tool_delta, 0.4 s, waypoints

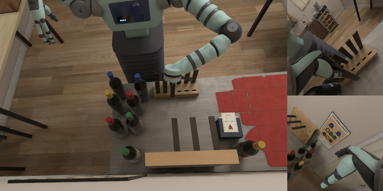R -376 453 461, 0 100 0, 2 0 -100, 81, tips 13 -10 103, 18 89 104, 3 90 105. L 55 890 459, 0 98 -20, 1 -20 -98, 5, tips 12 -29 105, 17 -45 106, 3 -47 105. Base. Camera 1140, -11 91 39, 99 12 0

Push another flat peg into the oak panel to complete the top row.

R500500500500500500500 L480557480445500501495t502492499i501501499m501501500 B500500500
